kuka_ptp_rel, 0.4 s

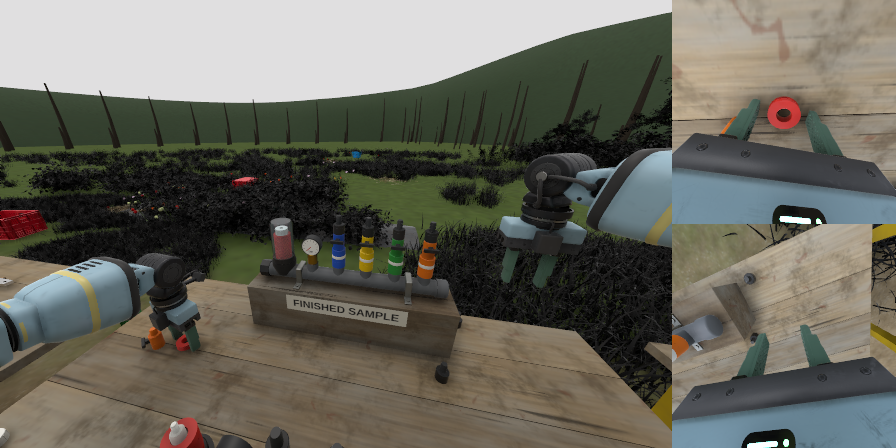R joints 144 44 -108 67 -74 97 -140, 602 -382 230, 0 -1 -100, -32 -95 1, 45. L joints 116 41 -99 58 94 -79 -10, 640 384 15, 1 -1 -100, -45 -89 0, 65. Torso joints 380. Base. Camera 217 0 501, 93 0 -37, 0 -100 0

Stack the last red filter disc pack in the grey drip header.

L: GRIP(25.0)
